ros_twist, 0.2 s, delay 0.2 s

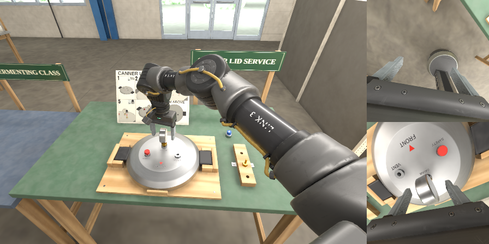R 686 -202 140, 0 0 -100, 68 73 0, 78. L 434 367 282, 0 0 -100, 0 -100 0, 110. Base. Head -25 38. Camera 129 -36 660, 71 -33 -62, -42 -91 0

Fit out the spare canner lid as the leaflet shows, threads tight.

right_twist: {linear: {x: 0.000, y: 0.002, z: -0.001}, angular: {x: 0.00, y: 0.01, z: 2.24}}
right_gripper: {position: 0.078}
left_twist: {linear: {x: 0.000, y: 0.000, z: 0.000}, angular: {x: 0.00, y: 0.00, z: 0.00}}
left_gripper: {position: 0.110}
cmd_vel: {linear: {x: 0.000, y: 0.000}, angular: {z: 0.00}}
head: {pan: 0.00, tilt: 0.00}
